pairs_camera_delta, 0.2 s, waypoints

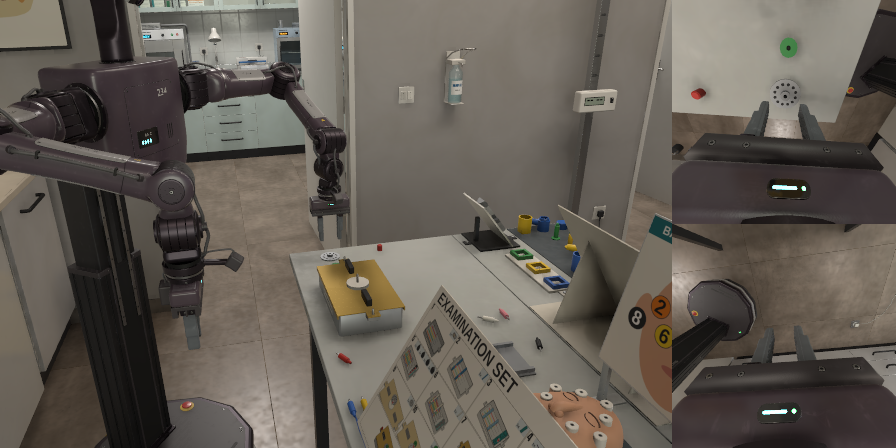R -254 201 971, 2 93 38, 19 37 -91, 28. L -17 34 1606, 2 93 38, -98 10 -18, 42. Base. Camera 709, -3 -93 -38

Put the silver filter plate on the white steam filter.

R: position x=+0 y=+0 z=+0 | L: position x=+0 y=+0 z=-1 rotation rx=-0.1 ry=+0.0 rz=-0.1 | base forward=+0 left=+0 turn_left=+0.0
